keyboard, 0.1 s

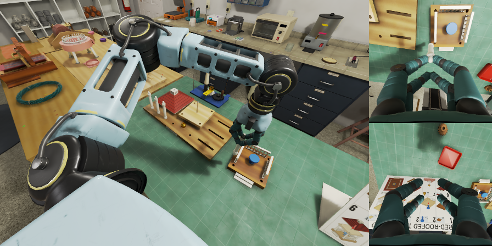R 491 272 -94, 0 100 0, -83 0 55, 26, tips 19 -22 131, 19 21 131, -19 22 131, -19 -21 131. L 188 374 275, -1 100 1, 81 2 -59, 4, tips 19 10 131, 19 -11 131, -19 -6 130, -19 5 130. Base. Camera 591, 0 74 67, 100 0 0

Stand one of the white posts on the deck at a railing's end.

R> x1 L> d17 r1 s15 x4
